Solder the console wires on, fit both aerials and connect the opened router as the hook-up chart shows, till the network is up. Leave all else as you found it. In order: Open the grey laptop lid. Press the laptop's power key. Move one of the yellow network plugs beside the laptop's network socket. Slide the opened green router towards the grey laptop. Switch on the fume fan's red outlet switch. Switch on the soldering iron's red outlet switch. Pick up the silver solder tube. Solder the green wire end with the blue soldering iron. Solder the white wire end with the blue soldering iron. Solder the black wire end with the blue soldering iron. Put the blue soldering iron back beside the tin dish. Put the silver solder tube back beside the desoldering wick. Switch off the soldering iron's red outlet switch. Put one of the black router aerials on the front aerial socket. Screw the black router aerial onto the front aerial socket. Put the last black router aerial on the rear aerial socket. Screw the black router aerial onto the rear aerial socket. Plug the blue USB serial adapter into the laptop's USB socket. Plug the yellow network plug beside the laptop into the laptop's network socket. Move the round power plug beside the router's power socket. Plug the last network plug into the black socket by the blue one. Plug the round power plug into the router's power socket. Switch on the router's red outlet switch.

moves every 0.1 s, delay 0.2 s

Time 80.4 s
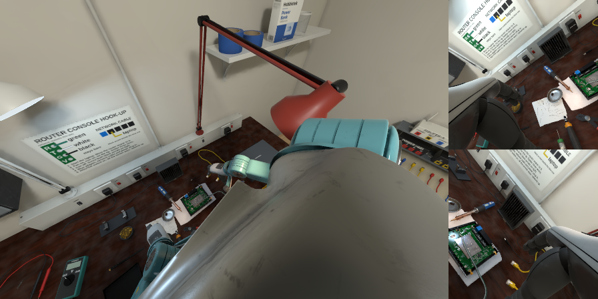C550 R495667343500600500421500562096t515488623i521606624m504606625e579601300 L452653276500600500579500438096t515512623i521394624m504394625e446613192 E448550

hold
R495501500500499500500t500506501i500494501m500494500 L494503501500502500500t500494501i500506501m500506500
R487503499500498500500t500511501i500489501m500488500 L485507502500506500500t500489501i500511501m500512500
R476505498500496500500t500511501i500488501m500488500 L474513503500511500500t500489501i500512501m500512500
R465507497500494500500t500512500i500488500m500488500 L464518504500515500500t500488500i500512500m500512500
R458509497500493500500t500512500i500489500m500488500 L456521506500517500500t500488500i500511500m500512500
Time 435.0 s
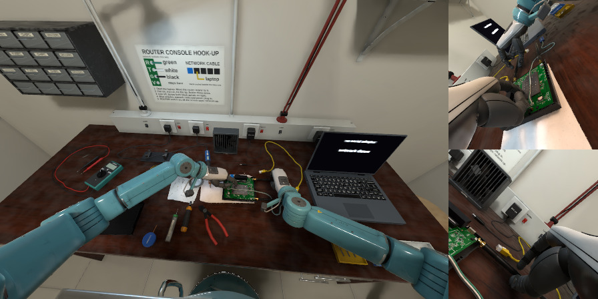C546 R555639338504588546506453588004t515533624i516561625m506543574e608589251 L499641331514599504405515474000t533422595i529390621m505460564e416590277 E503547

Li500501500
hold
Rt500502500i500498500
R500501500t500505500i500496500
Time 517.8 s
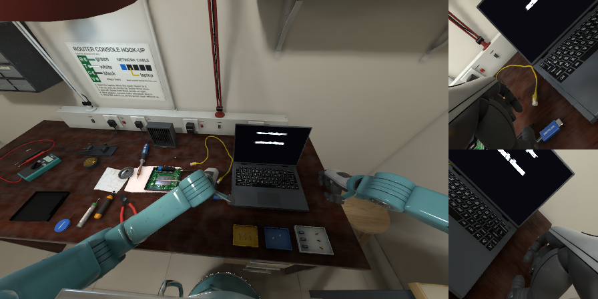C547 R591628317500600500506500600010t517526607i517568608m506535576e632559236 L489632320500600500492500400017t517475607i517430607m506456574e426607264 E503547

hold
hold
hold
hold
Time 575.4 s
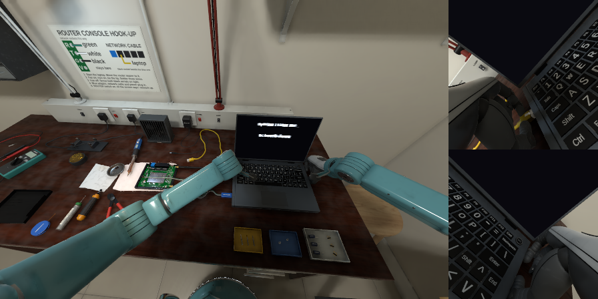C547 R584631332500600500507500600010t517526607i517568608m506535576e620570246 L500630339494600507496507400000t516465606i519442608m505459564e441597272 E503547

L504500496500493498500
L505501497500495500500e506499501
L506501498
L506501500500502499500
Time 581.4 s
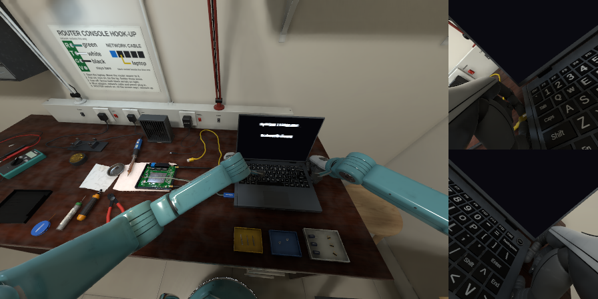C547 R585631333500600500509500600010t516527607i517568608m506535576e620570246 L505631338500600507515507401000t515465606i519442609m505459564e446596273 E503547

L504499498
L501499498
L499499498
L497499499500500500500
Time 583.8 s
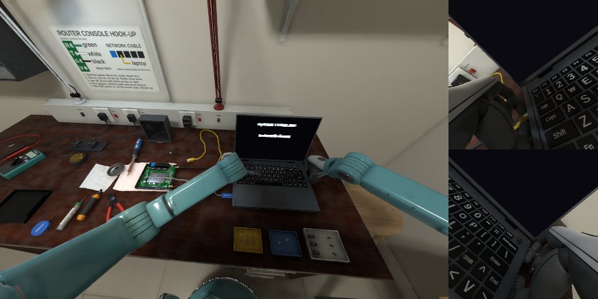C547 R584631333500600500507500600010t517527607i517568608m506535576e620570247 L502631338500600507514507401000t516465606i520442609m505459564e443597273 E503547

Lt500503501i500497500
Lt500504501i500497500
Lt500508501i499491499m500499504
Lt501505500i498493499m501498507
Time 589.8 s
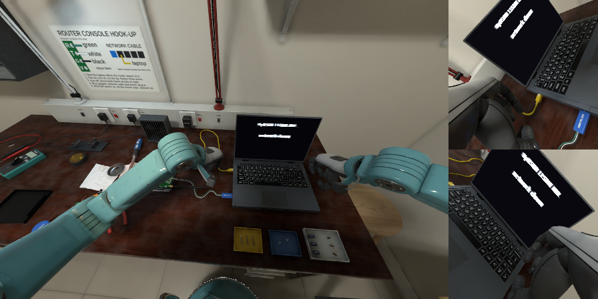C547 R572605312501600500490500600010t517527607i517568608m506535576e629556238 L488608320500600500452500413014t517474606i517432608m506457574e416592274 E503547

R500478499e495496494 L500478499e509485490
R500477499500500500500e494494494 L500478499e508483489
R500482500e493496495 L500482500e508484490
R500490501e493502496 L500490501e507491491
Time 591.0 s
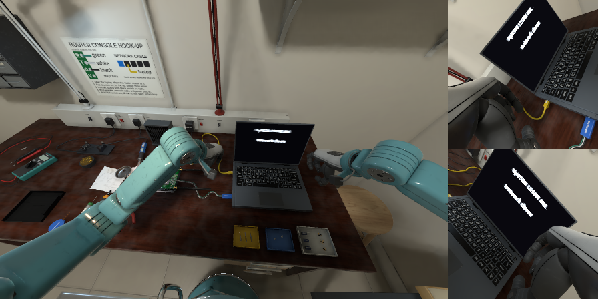C546 R575607322500600500490500599010t517527607i517568608m506535576e627568245 L490610331500600500452500412014t517474606i517432608m506457574e424598278 E503547

Lt501514515i499483516m499496523
Lt501527518i501470517m498474544
Lt499532512i503471510m498450544
Lt499526503i505483501m499441528
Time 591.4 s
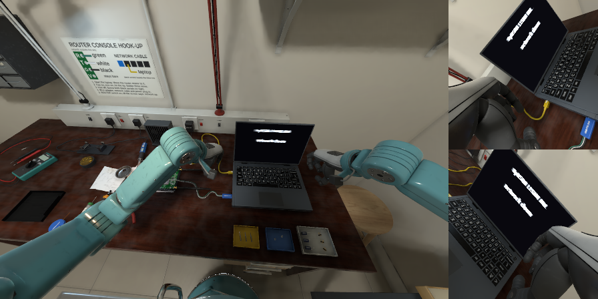C546 R575607322500600500490500599010t517527607i517568608m506535576e627568245 L490610331500600500452500412028t518481616i516421620m506456588e424598278 E503547

Lt497514499i504492498m500464509
Lm500480500
hold
hold
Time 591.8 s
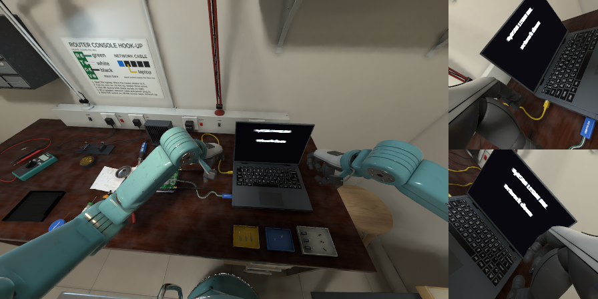C546 R575607322500600500490500599010t517527607i517568608m506535576e627568245 L490610331500600500452500412096t516512623i521399626m504400626e424598278 E503547

Lm500498500
L502501498500503500500t500493501i500503500m500505500
L505503494500510500500t500487501i500509500m500511500
L508506489500517500500t500484501i500510500m500512500
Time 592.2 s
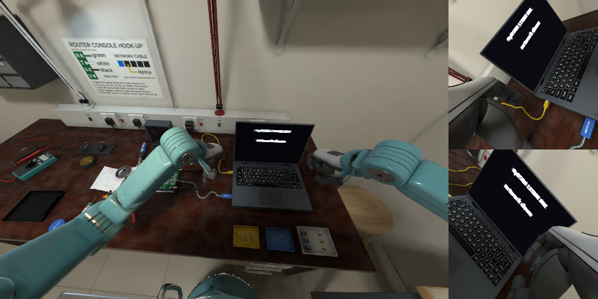C546 R575607322500600500490500599010t517527607i517568608m506535576e627568245 L490610331500600500451500413096t515511623i521397625m504394625e424598278 E503547

L511509484500523500500t500487500m500512500
L513511481500527500500t500487500i500507499m500512500
L513511480499529500500t500492500i500511500m500512500
L513511480499530500500t500492500i500511500m500512500
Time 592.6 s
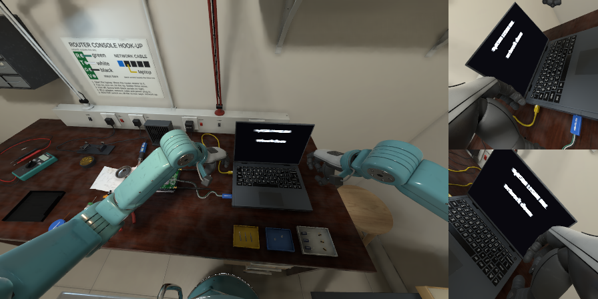C546 R575607322500600500490500599010t517527607i517568608m506535576e627568245 L494613326500600500430500429071t515494624i521408626m504408625e421598277 E503547

L513510481500530500500t500495500i500510500m500505500
L514510481500530499500i500505500m500505500
L514511481499529499500i500502500m500501500
L514511480499529500500t501487498i500508499m500506499
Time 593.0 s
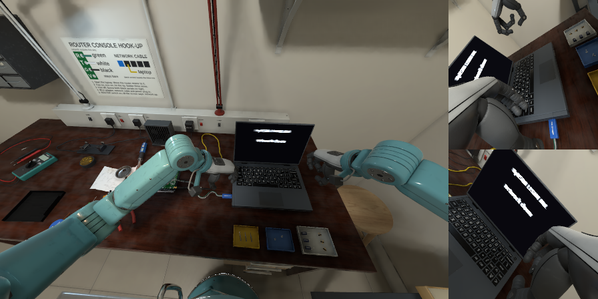C546 R575607322500600500490500599010t517527607i517568608m506535576e627568245 L500617317499600501406500466050t515485624i521421626m504420625e420596278 E503547

L513510481500529500500t500501500i500501500m500501500
L512509483500526500500t500501500
L510507486500521500500
L506505490500514500500
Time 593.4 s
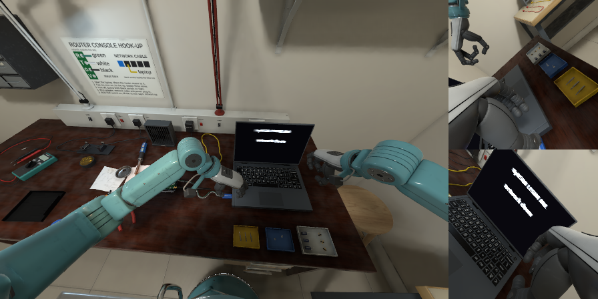C546 R575607322500600500490500599010t517527607i517568608m506535576e627568245 L506622309500600500400500507041t515480624i521425625m504424625e423595281 E503547

hold
hold
L500500500500500500500
hold
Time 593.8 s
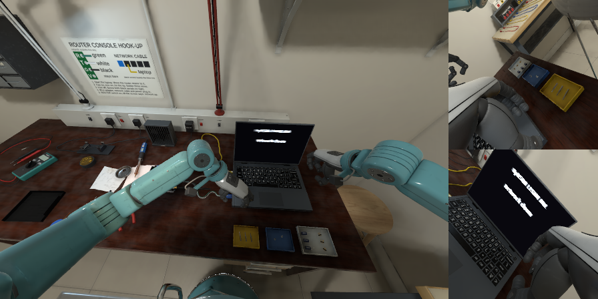C546 R575607322500600500490500599010t517527607i517568608m506535576e627568245 L508623306500600500403500524046t515483624i521423626m504422625e425594282 E503547

hold
B500501500
B500507500
B500517499
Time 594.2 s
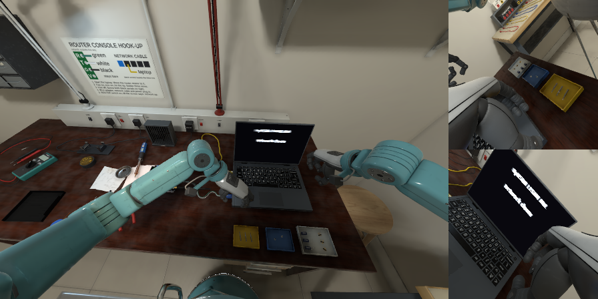C546 R575607322500600500490500599010t517527607i517568608m506535576e627568245 L508623306500600500403500524046t515483624i521423626m504422625e425594282 E503547

B500528499
B499539499
B499549498
B499556498
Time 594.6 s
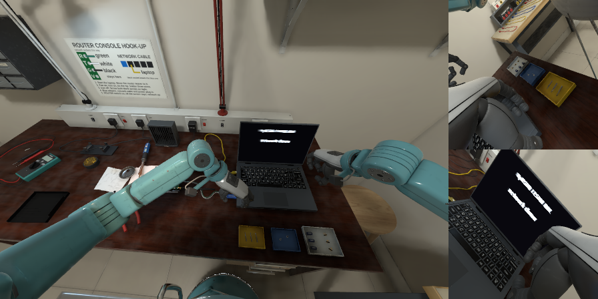C547 R571608318500600500489500599010t517527607i517568608m506535576e621569241 L504624301500600500403500523046t515483624i521423626m504422625e419595277 E503547

L499500501 B500560498
B500562498
B499563498
B499561498
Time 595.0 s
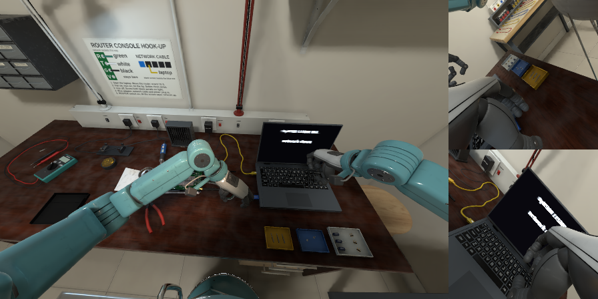C547 R568606321500600500490500600010t517527607i517568608m506535576e617567244 L501623305500600500403500524046t515483624i521423626m504422625e415594282 E503547

B499557498
B499551498
B500543498
B500533499
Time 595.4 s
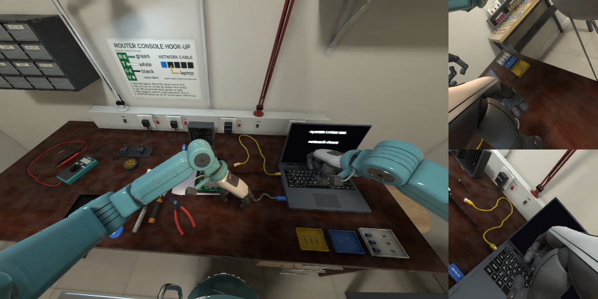C546 R571606323500600500491500600010t517527607i517568608m506535576e620567245 L504622307500600500403500525046t515483624i521423626m504422625e419593284 E503547

B500521499
B500510500
B503507500
B511515500
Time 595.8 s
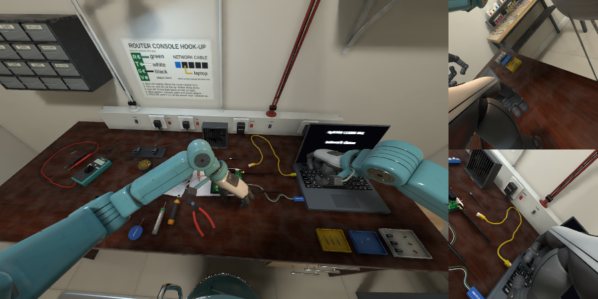C546 R572607318501600500490500600010t517527607i517568608m506535576e624568241 L505623302500600500403500524046t515483624i521423626m504422625e422595278 E503547

B519526500
B521531500
B517525500
hold
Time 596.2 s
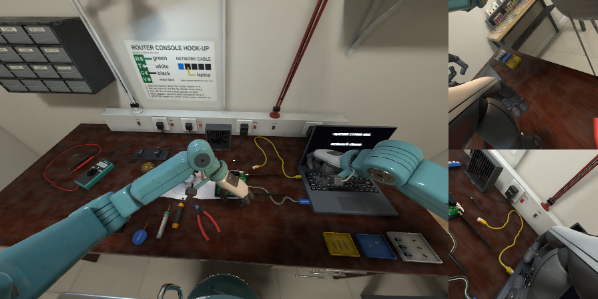C547 R572608326500600500490500599010t517527607i517568608m506535576e623569250 L505624310500600500403500524046t515483624i521423626m504422625e421595287 E503547

hold
hold
hold
hold
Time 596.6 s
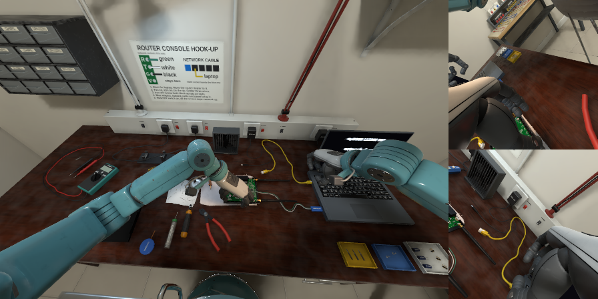C547 R578606323500600500490500600010t517527607i517568608m506535576e630567246 L511622307500600500403500525046t515483624i521423626m504422625e428593284 E503547

hold
hold
hold
hold
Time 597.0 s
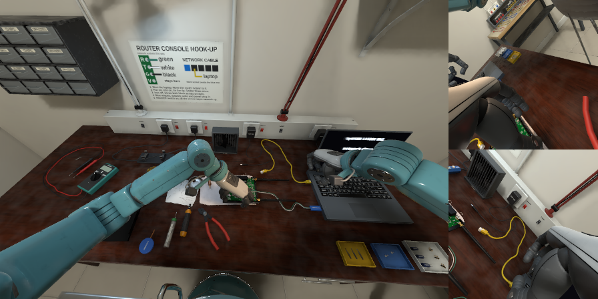C547 R577606324500600500490500600010t517527607i517568608m506535576e629567246 L510622308500600500403500524046t515483624i521423626m504422625e427593285 E503547

hold
hold
hold
hold
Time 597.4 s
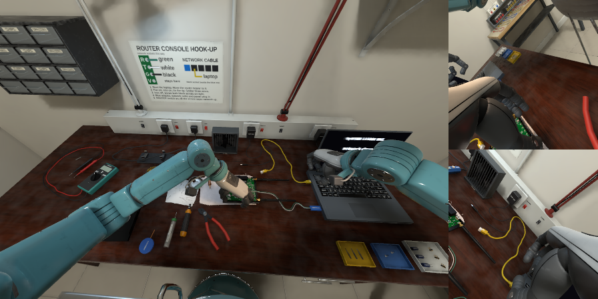C547 R577606324500600500490500600010t517527607i517568608m506535576e629567247 L510622308500600500403500524046t515483624i521423626m504422625e427593285 E503547

hold
hold
hold
hold
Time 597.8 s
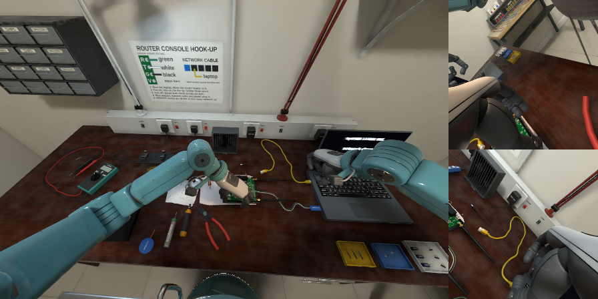C547 R577606324500600500490500600010t517527607i517568608m506535576e629567247 L510622308500600500403500524046t515483624i521423626m504422625e427593285 E503547

hold
hold
hold
hold
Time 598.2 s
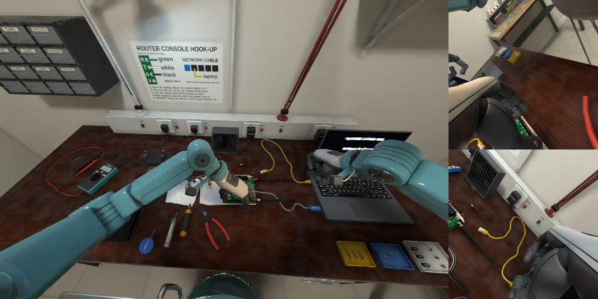C547 R577606324500600500490500600010t517527607i517568608m506535576e629567247 L510622308500600500403500524046t515483624i521423626m504422625e427593285 E503547

hold
hold
hold
hold
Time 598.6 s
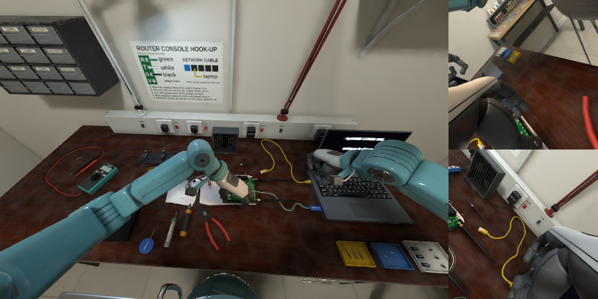C547 R577606324500600500490500600010t517527607i517568608m506535576e629567247 L510622308500600500403500524046t515483624i521423626m504422625e427593285 E503547

hold
hold
hold
hold
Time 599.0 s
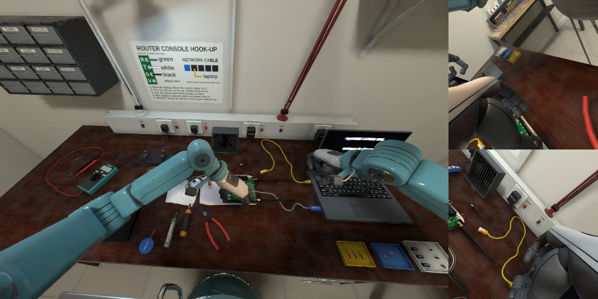C547 R577606324500600500490500600010t517527607i517568608m506535576e629567247 L510622308500600500403500524046t515483624i521423626m504422625e427593285 E503547

hold
hold
hold
hold
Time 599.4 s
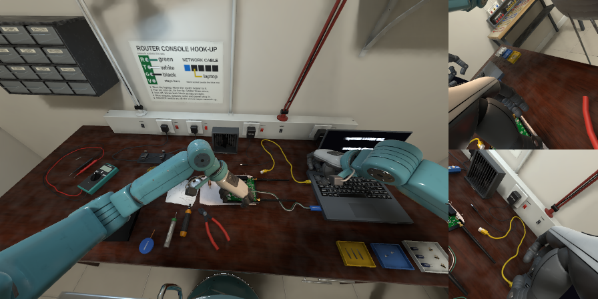C547 R577606324500600500490500600010t517527607i517568608m506535576e629567247 L510622308500600500403500524046t515483624i521423626m504422625e427593285 E503547

hold
hold
hold
hold
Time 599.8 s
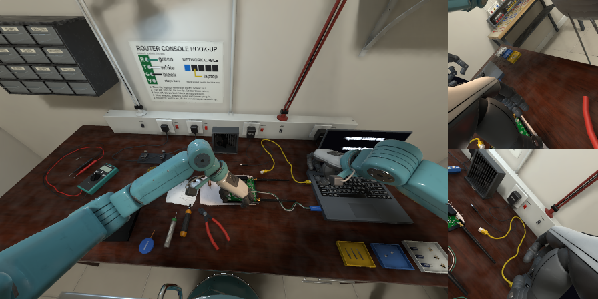C547 R577606324500600500490500600010t517527607i517568608m506535576e629567247 L510622308500600500403500524046t515483624i521423626m504422625e427593285 E503547

hold
hold
hold
hold
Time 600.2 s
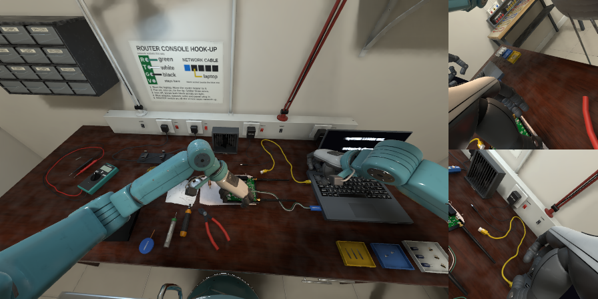C547 R577606324500600500490500600010t517527607i517568608m506535576e629567247 L510622308500600500403500524046t515483624i521423626m504422625e427593285 E503547

hold
hold
hold
hold
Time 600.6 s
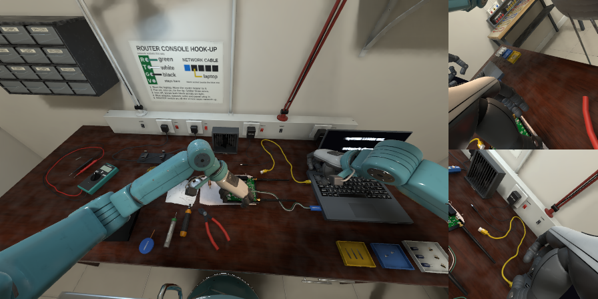C547 R577606324500600500490500600010t517527607i517568608m506535576e629567247 L510622308500600500403500524046t515483624i521423626m504422625e427593285 E503547

hold
hold
hold
hold
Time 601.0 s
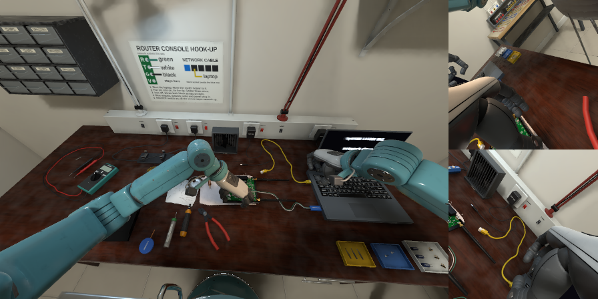C547 R577606324500600500490500600010t517527607i517568608m506535576e629567247 L510622308500600500403500524046t515483624i521423626m504422625e427593285 E503547

hold
hold
hold
hold
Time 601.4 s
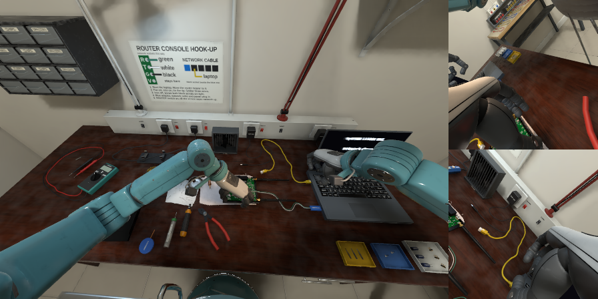C547 R577606324500600500490500600010t517527607i517568608m506535576e629567247 L510622308500600500403500524046t515483624i521423626m504422625e427593285 E503547

hold
hold
hold
hold
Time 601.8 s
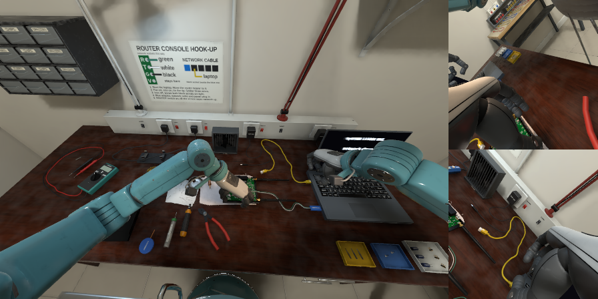C547 R577606324500600500490500600010t517527607i517568608m506535576e629567247 L510622308500600500403500524046t515483624i521423626m504422625e427593285 E503547

hold
hold
hold
hold
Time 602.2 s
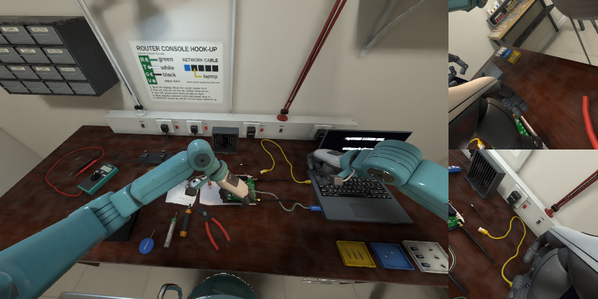C547 R577606324500600500490500600010t517527607i517568608m506535576e629567247 L510622308500600500403500524046t515483624i521423626m504422625e427593285 E503547

hold
hold
hold
hold
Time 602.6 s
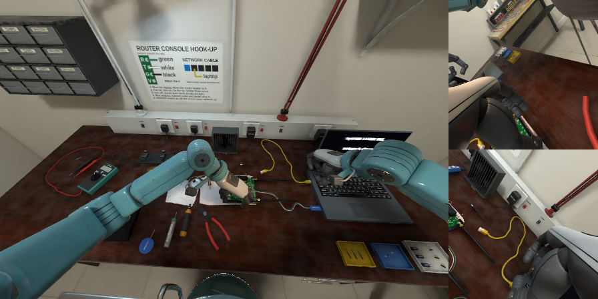C547 R577606324500600500490500600010t517527607i517568608m506535576e629567247 L510622308500600500403500524046t515483624i521423626m504422625e427593285 E503547

hold
hold
hold
hold
